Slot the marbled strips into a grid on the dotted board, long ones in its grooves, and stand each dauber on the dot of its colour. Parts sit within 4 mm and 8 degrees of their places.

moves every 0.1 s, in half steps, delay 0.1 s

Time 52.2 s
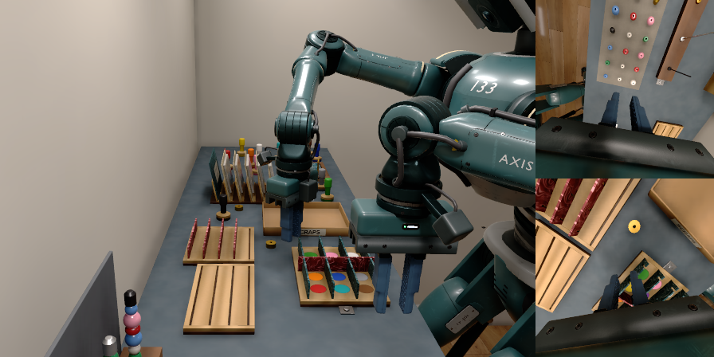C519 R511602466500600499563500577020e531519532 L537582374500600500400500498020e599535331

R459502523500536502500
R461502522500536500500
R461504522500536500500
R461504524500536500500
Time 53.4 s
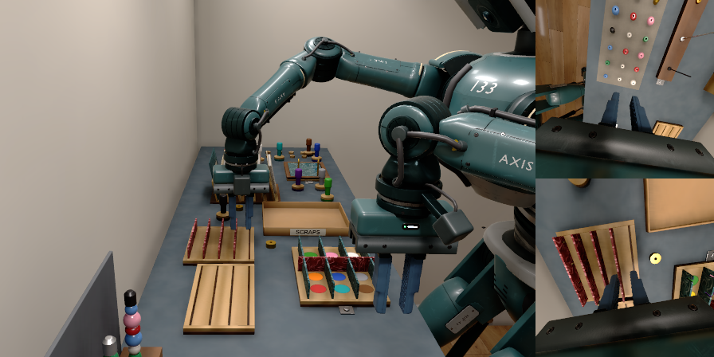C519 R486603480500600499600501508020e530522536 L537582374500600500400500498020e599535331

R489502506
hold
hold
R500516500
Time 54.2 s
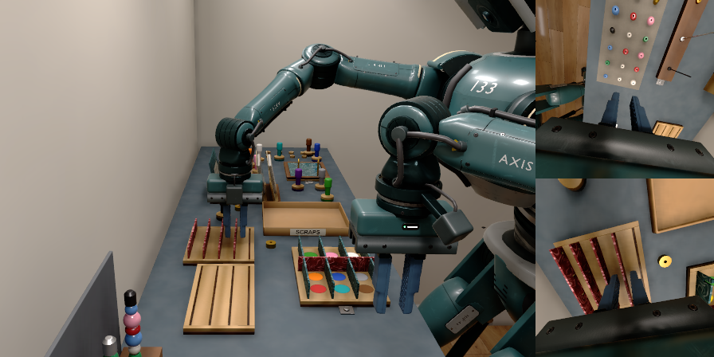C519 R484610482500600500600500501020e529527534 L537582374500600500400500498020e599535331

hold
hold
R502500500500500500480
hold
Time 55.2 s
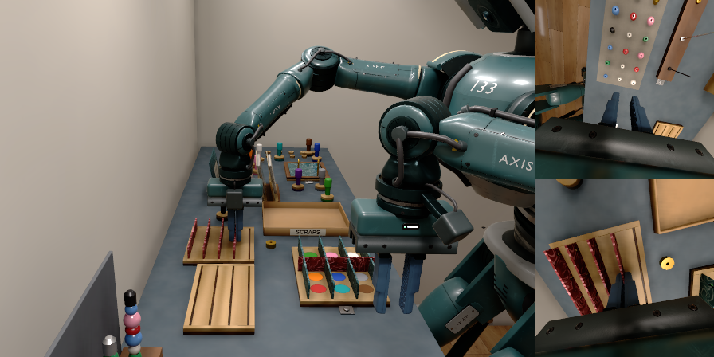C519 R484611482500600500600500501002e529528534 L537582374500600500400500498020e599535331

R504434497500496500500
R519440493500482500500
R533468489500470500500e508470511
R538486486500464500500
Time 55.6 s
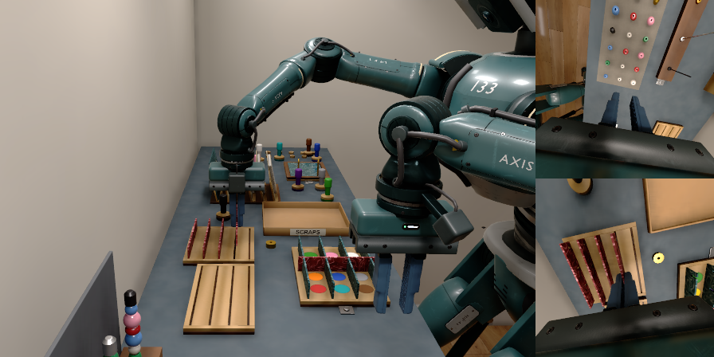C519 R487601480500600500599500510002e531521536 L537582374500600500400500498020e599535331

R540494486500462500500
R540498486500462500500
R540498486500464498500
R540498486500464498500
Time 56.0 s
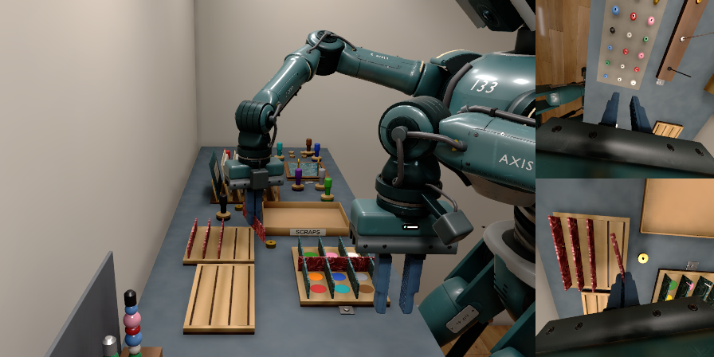C519 R494600478499600500594501534002e531519538 L537582374500600500400500498020e599535331

R540498486500462500500
R540496484500462500500
R540496484500464500500
R540498486500464498500
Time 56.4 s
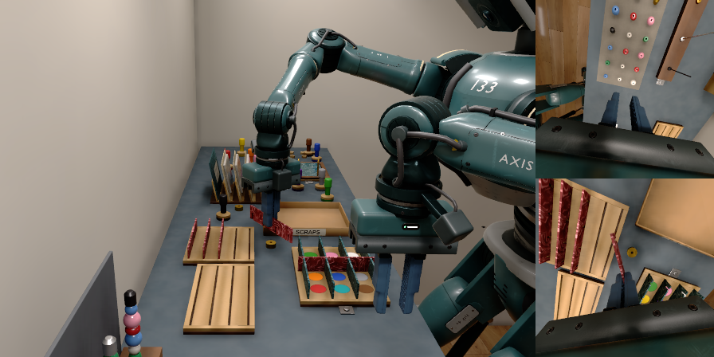C519 R503599474499600500581501559002e532518539 L537582374500600500400500498020e599535331

R540498486500464498500e501492496
R540498486500464500500
R540496484500462500500
R540496484500462500500
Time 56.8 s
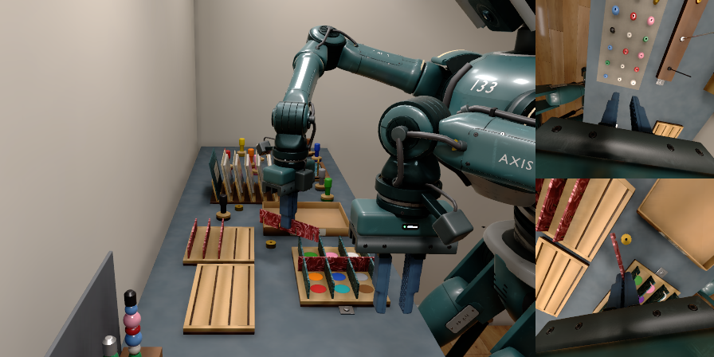C519 R512599471500600500561500579002e532516538 L537582374500600500400500498020e599535331

R540498486500464500500
R540498486500464500500
R540496484500462498500
R540496484500462498500
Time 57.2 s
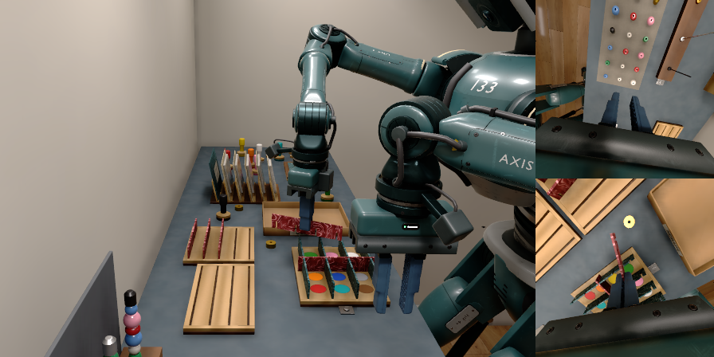C519 R521598468499600500537500593002e532515537 L537582374500600500400500498020e599535331

R540498486500464500500
R538500486500466500500
R534504487500470500500e499496484
R525514492500478500500
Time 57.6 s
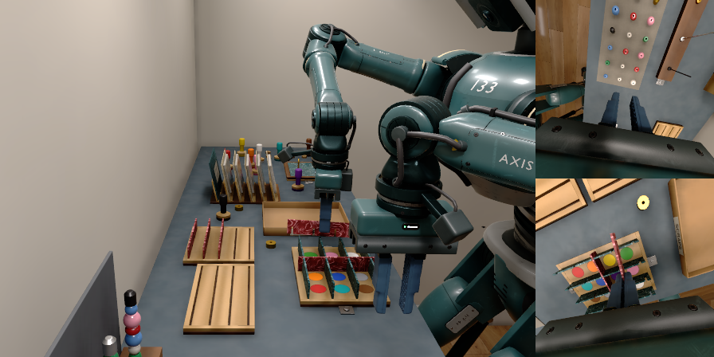C519 R530598464500600500507500600002e532515533 L537582374500600500400500498020e599535331

R514522496500488500500
R506516499
R502506500500498500500
hold
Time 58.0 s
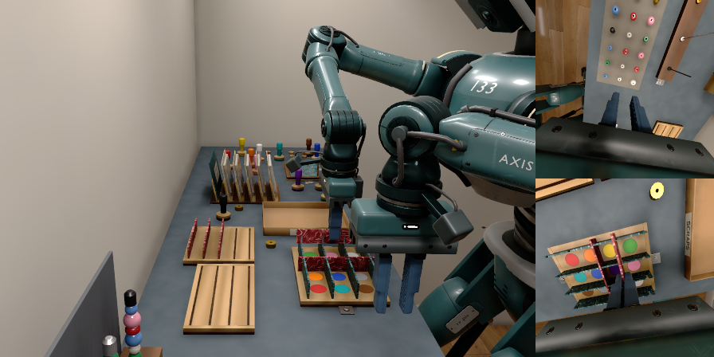C519 R533601463500600500499500600002e531516532 L537582374500600500400500498020e599535331

hold
R500508500
R500518500
R500524498
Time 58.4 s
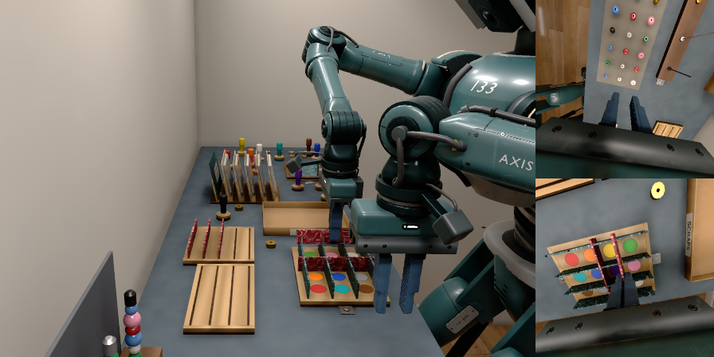C519 R533602463500600500498500600002e531517532 L537582374500600500400500498020e599535331

R500524498
R500520500
R500514500
hold
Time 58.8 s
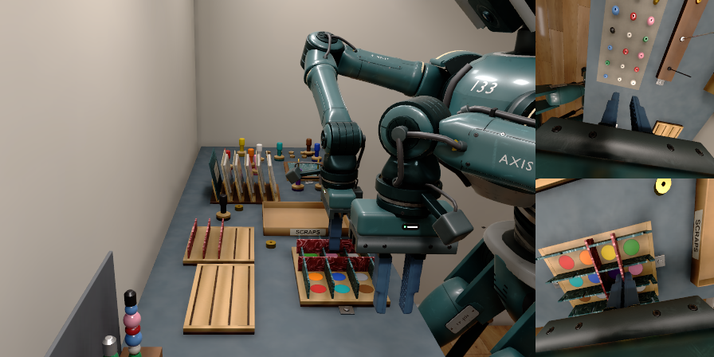C519 R533606463500600500498500600002e530520531 L537582374500600500400500498020e599535331

R500504500
hold
hold
R500496502
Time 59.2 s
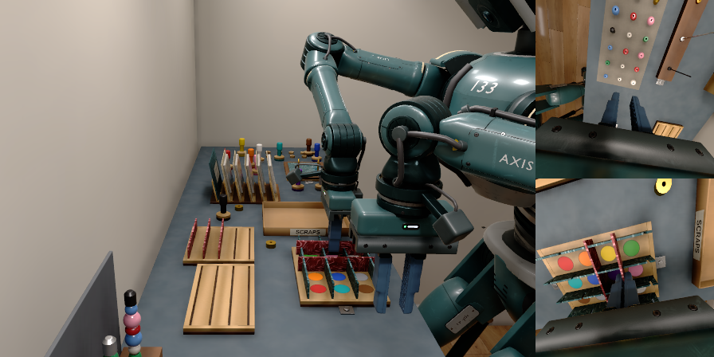C519 R533607463499600500498500600002e530520531 L537582374500600500400500498020e599535331

R500488502
hold
hold
R500502500
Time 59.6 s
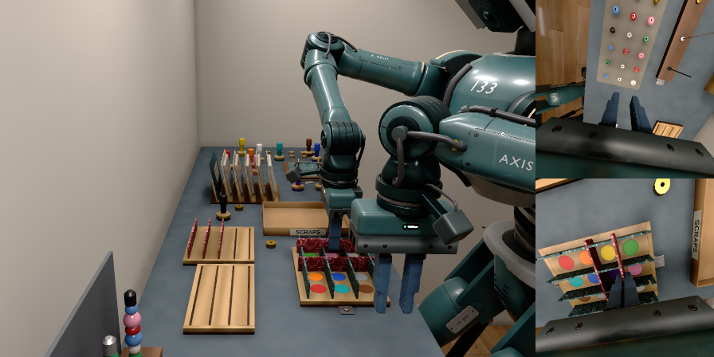C519 R533606464500600500498500600002e530519531 L537582374500600500400500498020e599535331

R500506500
R500508500
R500506500
R500504500
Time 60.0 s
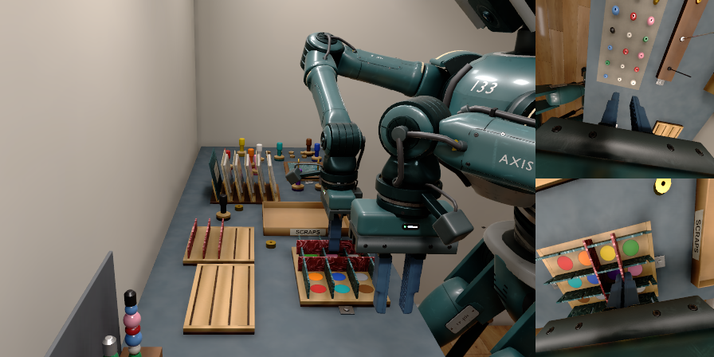C519 R533607463500600500498500600002e530520531 L537582374500600500400500498020e599535331

hold
hold
hold
R500508500
R500516500
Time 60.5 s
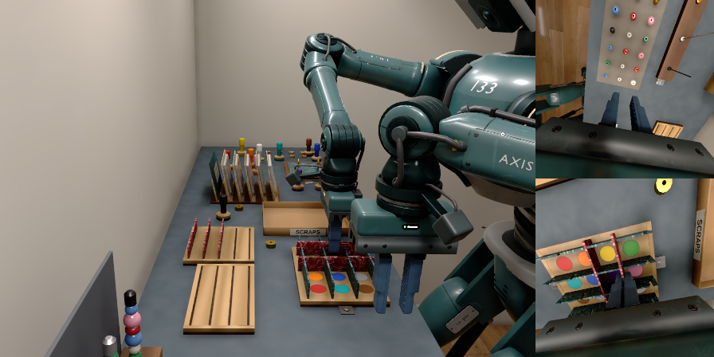C519 R533607463500600500498500600002e530520531 L537582374500600500400500498020e599535331

R500516498
R500510498498500500518
hold
R500502500500500500500
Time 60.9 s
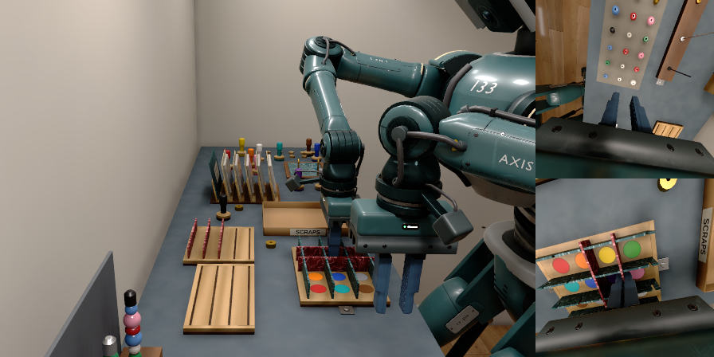C519 R533610463499600499498501600003e530522530 L537582374500600500400500498020e599535331

hold
hold
hold
R498466500
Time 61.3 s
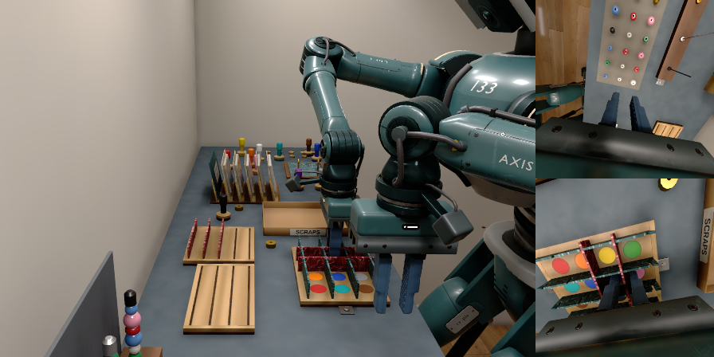C519 R533610463499600499498501600020e530522530 L537582374500600500400500498020e599535331

R494438503500504500500
R479448507500518500500e511466517
R463476512500530500500
R454494515500536500500
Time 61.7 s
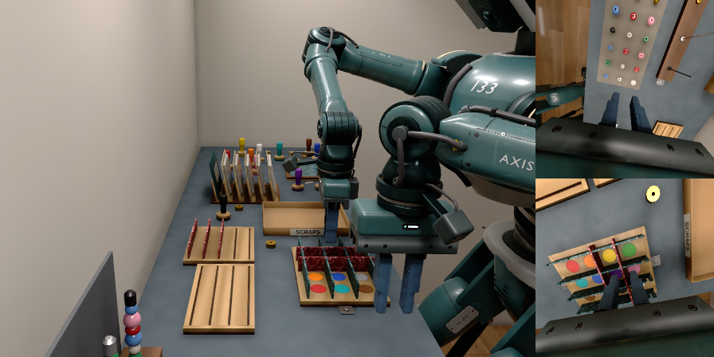C519 R530601464499600499507501600020e531517533 L537582374500600500400500498020e599535331

R454500515500536500500
R456504515500536500500
R456504515500536500500
R454504515500536500500
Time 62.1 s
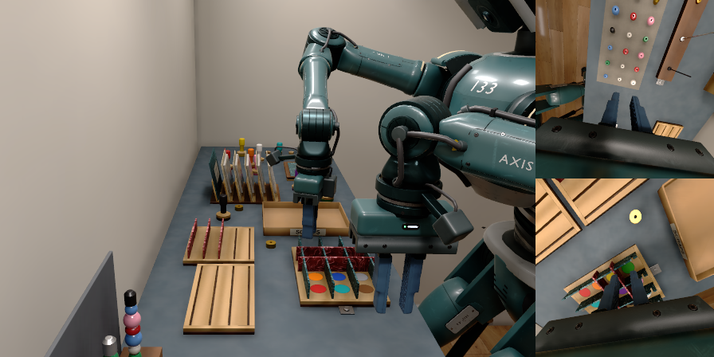C519 R520601467499600499534501594020e531517536 L537582374500600500400500498020e599535331

R454504515500536500500
R456504515500536500500
R456502515500536500500
R454502513500536500500
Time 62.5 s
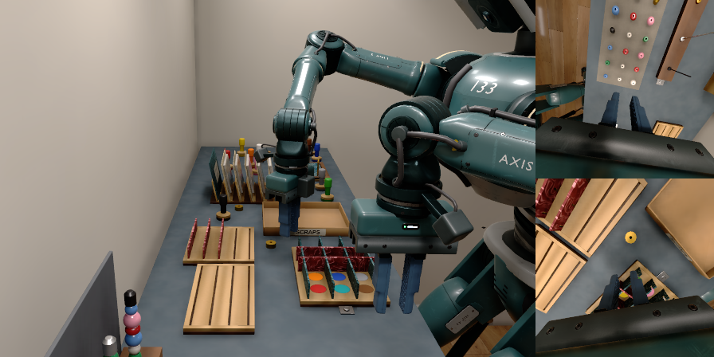C519 R509602471500600499561501579020e531519538 L537582374500600500400500498020e599535331

R454502513500536500500e499498496
R455502513500536500500e499498494
R456502515500534502500
R456504515502534500500
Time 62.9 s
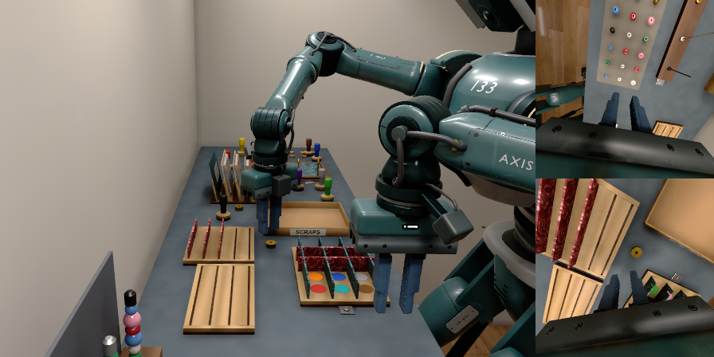C519 R500602474500600499578501562020e531519537 L537582374500600500400500498020e599535331

R456504515500536500500
R455504513500536500500
R456502515500536502500
R456502515500536502500
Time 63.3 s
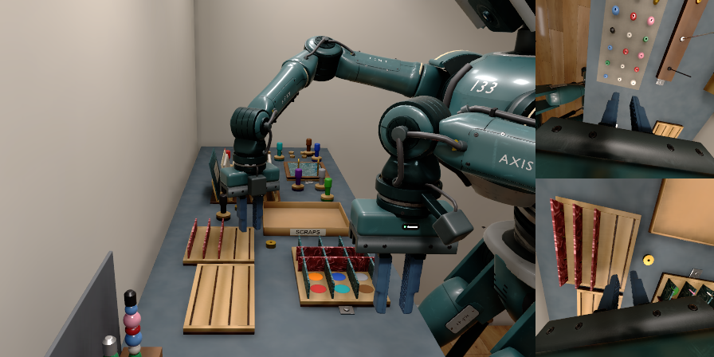C519 R489603477500600499593500536020e530522535 L537582374500600500400500498020e599535331

R456504515500536500500
R455504513500534500500
R457502513500532500500
R467502511500526500500
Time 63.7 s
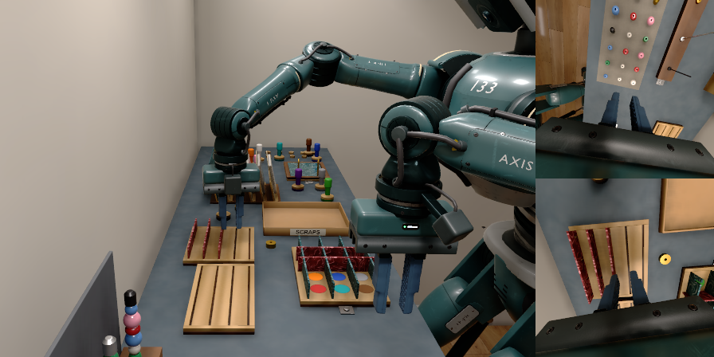C519 R481603480500600499599500513020e529525533 L537582374500600500400500498020e599535331

R479502507500518502500
R488500504500510502500
hold
hold
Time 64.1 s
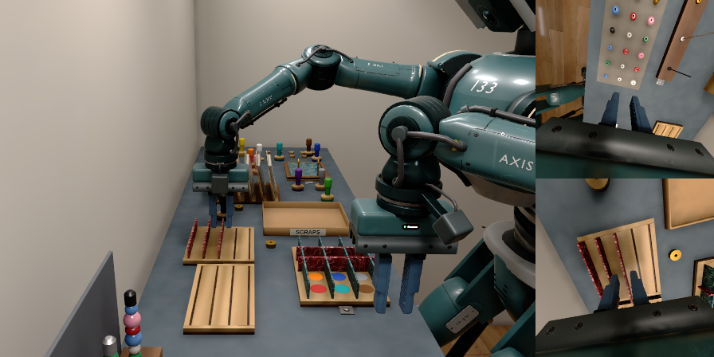C519 R477603482499600499600501501020e529527531 L537582374500600500400500498020e599535331

R498516498
R498534498
R500540498
R500532500
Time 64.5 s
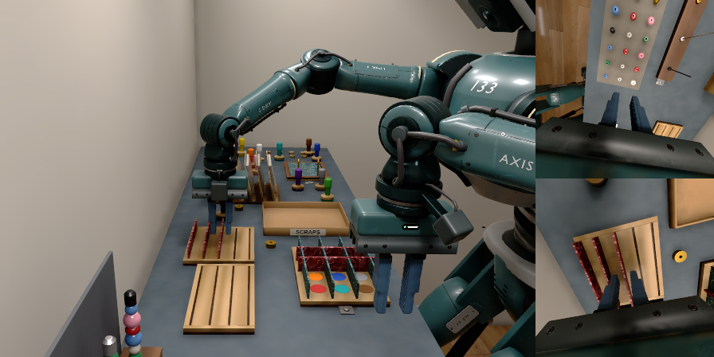C519 R476608481499600499600501501020e528529530 L537582374500600500400500498020e599535331

R500518500
hold
hold
R500500500500500500480
hold
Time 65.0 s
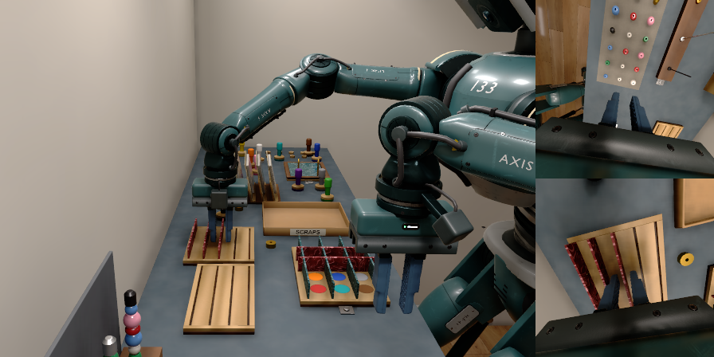C519 R476611481499600499600501502020e528531530 L537582374500600500400500498020e599535331

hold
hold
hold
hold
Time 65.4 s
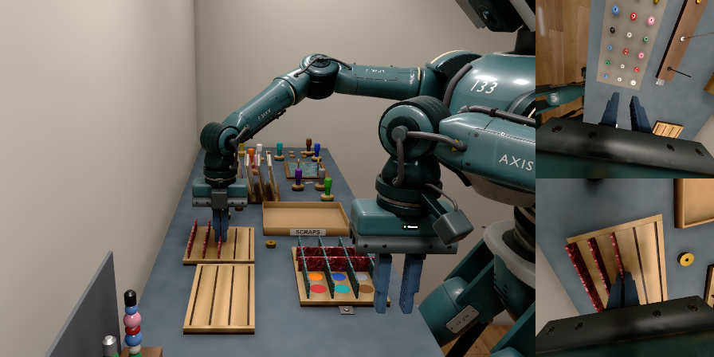C519 R476611481499600499600501502002e528531530 L537582374500600500400500498020e599535331

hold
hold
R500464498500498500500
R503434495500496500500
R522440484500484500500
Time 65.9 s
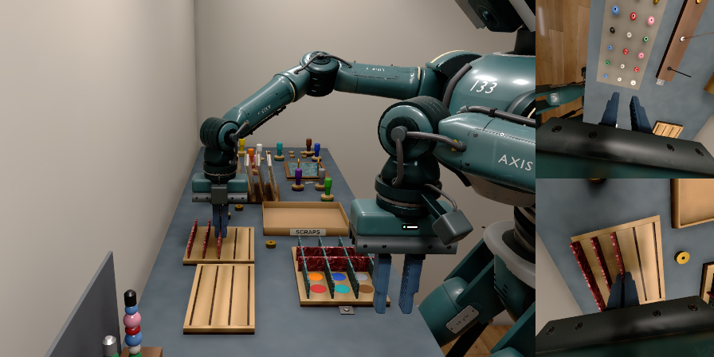C519 R476604481499600499600501503002e529527531 L537582374500600500400500498020e599535331

R539470476500470500500e505468505
R546486469500464500500
R548494468500462498500
R548498468500462498500
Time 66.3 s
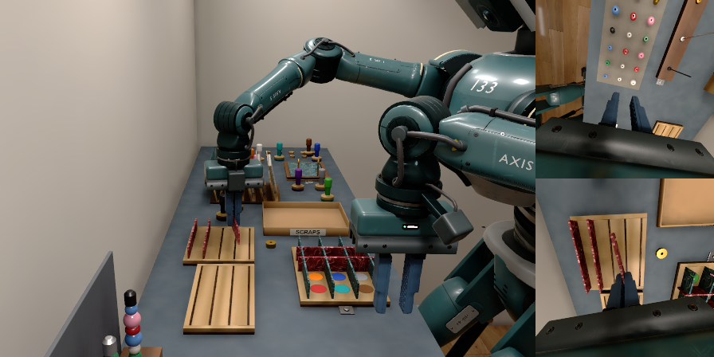C519 R484600476499600499597501524002e530523531 L537582374500600500400500498020e599535331

R548498468500464500500
R547496466500464500500
R547496466500462500500
R546498469500462500500
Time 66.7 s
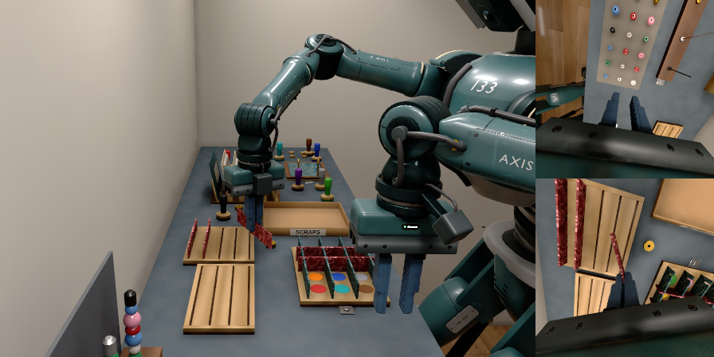C519 R495599468499600500586501550002e530521531 L537582374500600500400500498020e599535331

R546498469500464498500
R548496468500464498500
R548496468500464500500
R547496466500464500500
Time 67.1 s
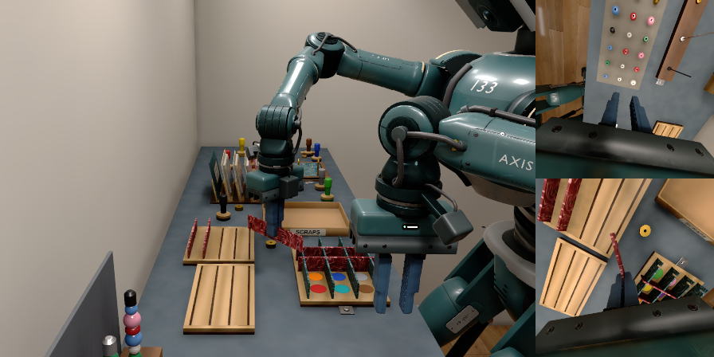C519 R505599462500600500569501572002e530520529 L537582374500600500400500498020e599535331

R547498466500462498500e503488477
R548498468500462498500e503488477
R546496469500464500500e501496480
R546496469500464500500
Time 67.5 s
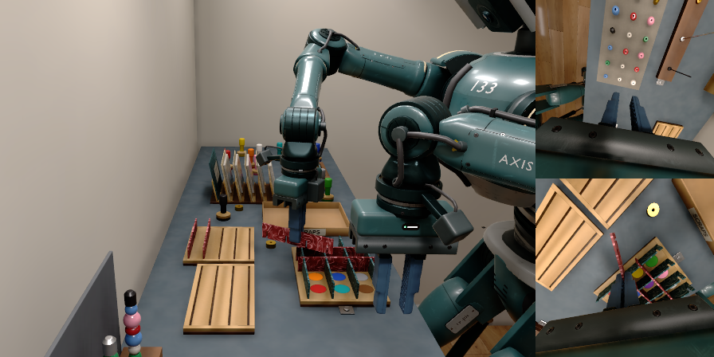C519 R515598455500600500546500589002e530518524 L537582374500600500400500498020e599535331

R548498468500464500500
R548498468500462500500
R548498468500462500500
R546500469498466500500
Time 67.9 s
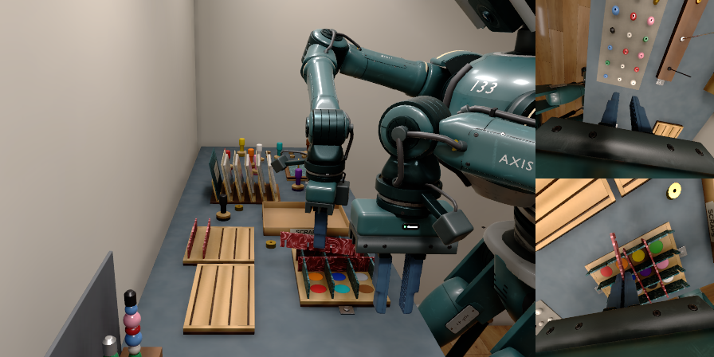C519 R527598447500600500516500599002e530518517 L537582374500600500400500498020e599535331

R540504471498470500500
R527514480500478498500
R515520490500488498500
R506514497500494500500
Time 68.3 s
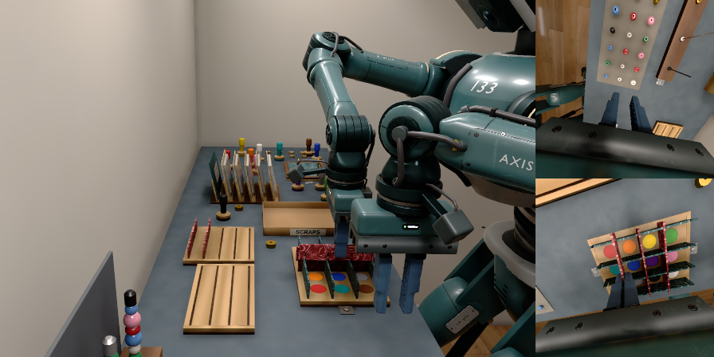C519 R533600443500600500500500600002e530519514 L537582374500600500400500498020e599535331

R502506500
hold
R500500500
R500500500
R502508500
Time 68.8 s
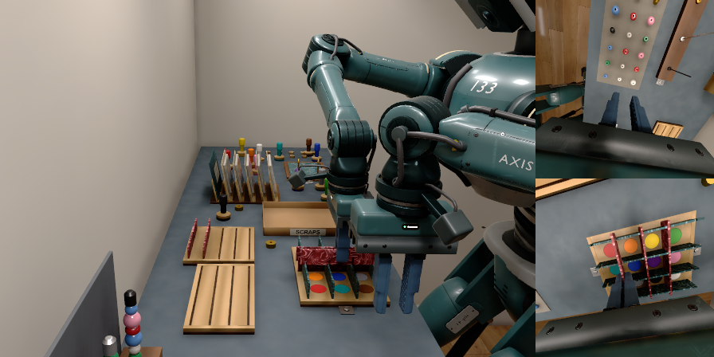C519 R534601442500600499498501600002e530520513 L537582374500600500400500498020e599535331

R502518502500502500500
R500524502
R500524500
R500522500
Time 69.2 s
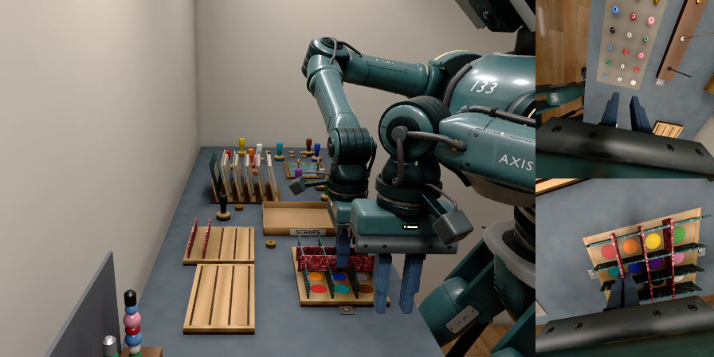C519 R534605442500600500499500600002e530523512 L537582374500600500400500498020e599535331

R500516500
hold
R500502500
hold
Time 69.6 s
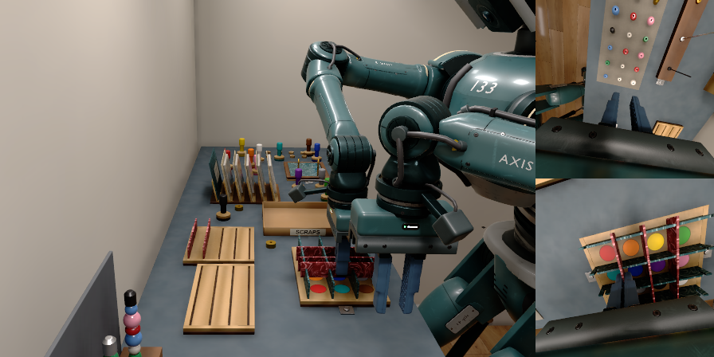C519 R534608442500600499499501600002e530524512 L537582374500600500400500498020e599535331

hold
R500508500
R500514500
R500514500
R500510500500500500518
R500506500
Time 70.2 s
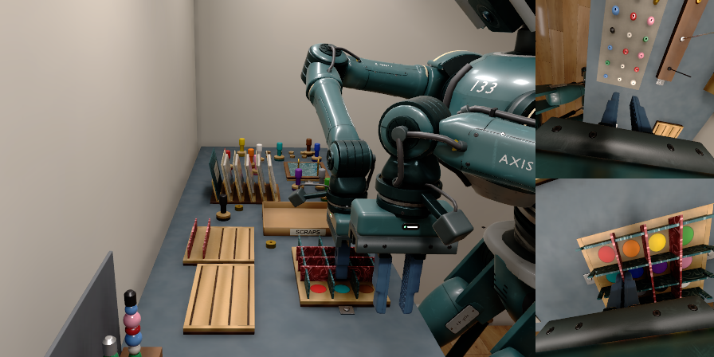C519 R534610443500600500499500600002e529525511 L537582374500600500400500498020e599535331

hold
hold
hold
hold
R498466500
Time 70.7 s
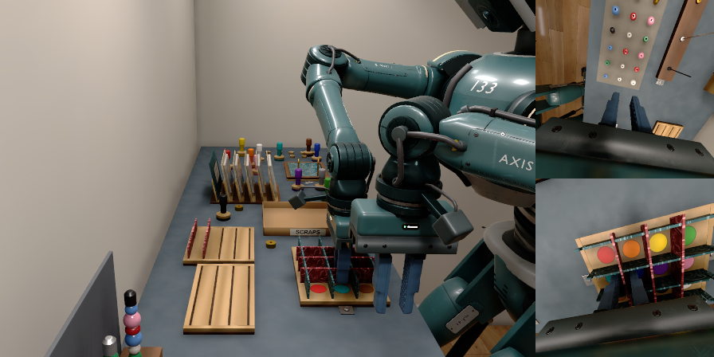C519 R534611442500600500499500600020e529525511 L537582374500600500400500498020e599535331

R492438503500504500500e506460511
R476448514500518500500
R459476525500530500500
R448494532500536500500
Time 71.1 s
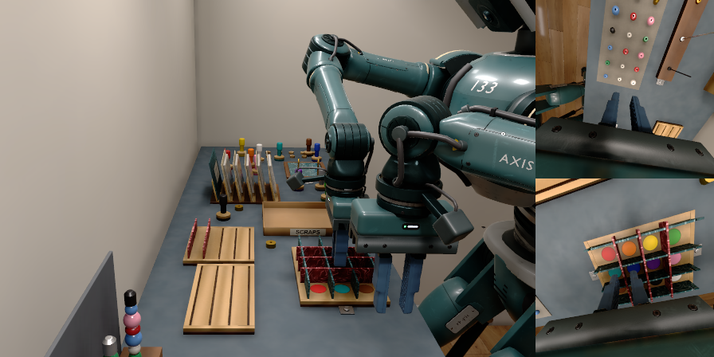C519 R532602444500600500504500600020e530520514 L537582374499600500400499498020e599535331

R446502533500536500500
R448504530500536500500
R448504530500536500500
R448502532502536500500
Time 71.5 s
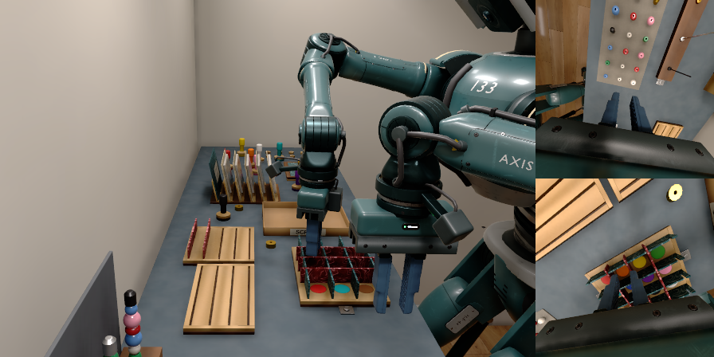C519 R520601450500600499531501595020e530520520 L537582374500600500400500498020e599535331

R448502532502536500500
R448504530500536500500
R446504531500536502500
R446502531500536502500
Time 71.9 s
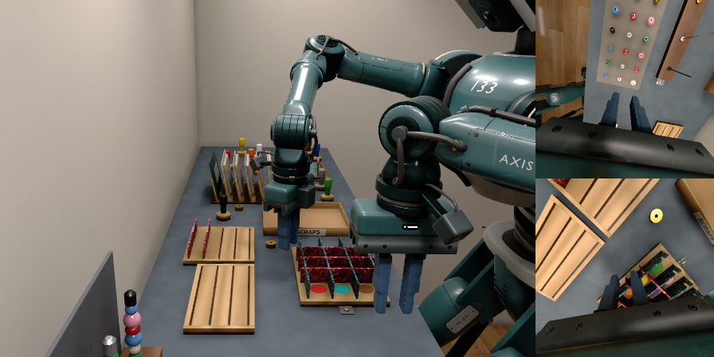C519 R507602458500600500559500581020e529522525 L537582374500600500400500498020e599535331

R448502530500534500500
R450504532500534500500
R450504532500536500500e501500508
R448502530500536500500
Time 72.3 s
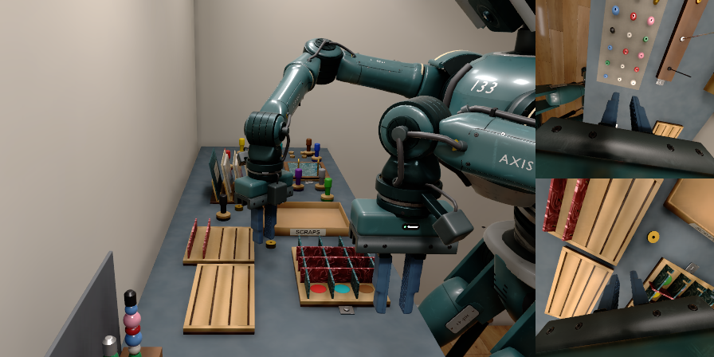C519 R496602465500600500578500563020e529523528 L537582374500600500400500498020e599535331

R448502528500536502500
R448504530500536502500
R448502532500536500500
R448502532500536500500
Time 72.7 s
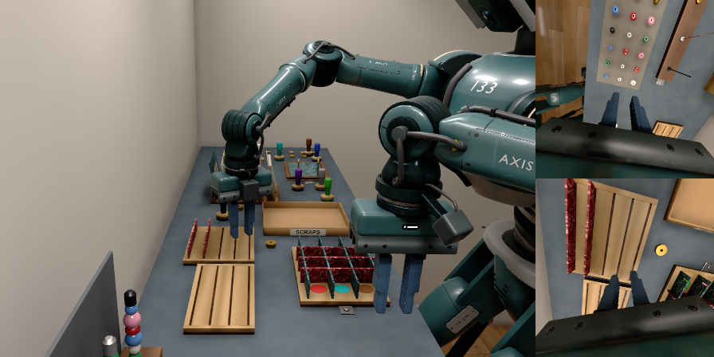C519 R486603471499600500591501542020e529525528 L537582374500600500400500498020e599535331

R448504530500536500500
R450504528500534500500
R454502528500532500500
R463500522500526502500
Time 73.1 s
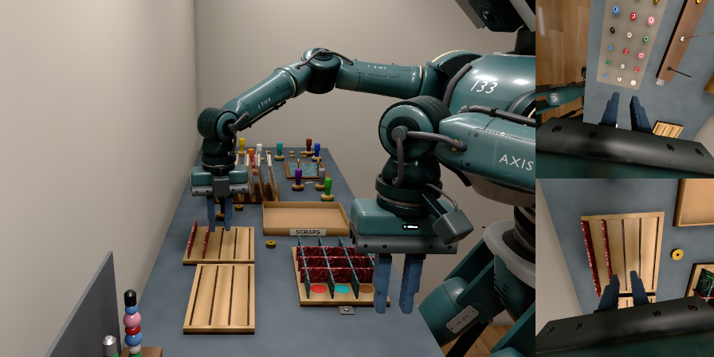C519 R475603477500600499599500516020e528529526 L537582374500600500400500498020e599535331

R474502516502518502500
R487502508
R496500501500502500500
hold
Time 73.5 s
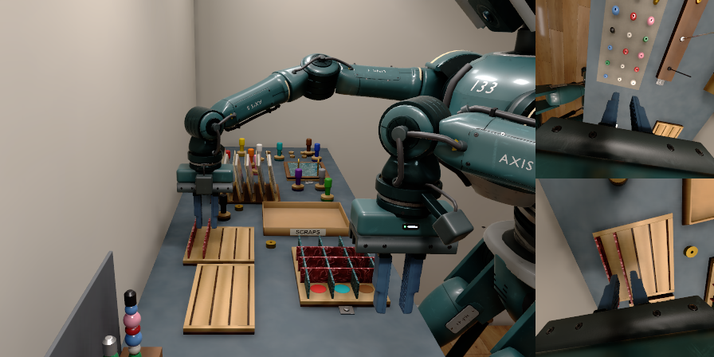C519 R469604481500600500600500502020e528531524 L537582374500600500400500498020e599535331

R500500500
R500502500
R500516500
R500532500
R500536500
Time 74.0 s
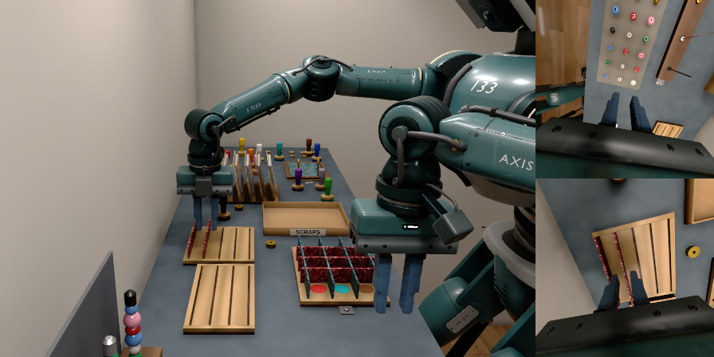C519 R469606481500600500600500502020e528532524 L537582374500600500400500498020e599535331

R500532500
R500518500
hold
hold
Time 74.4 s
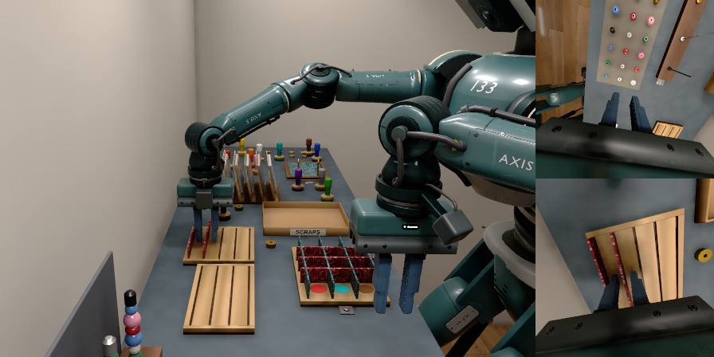C519 R469611481500600500600500502020e528536523 L537582374500600500400500498020e599535331

R500500500500500500480
hold
hold
hold
hold
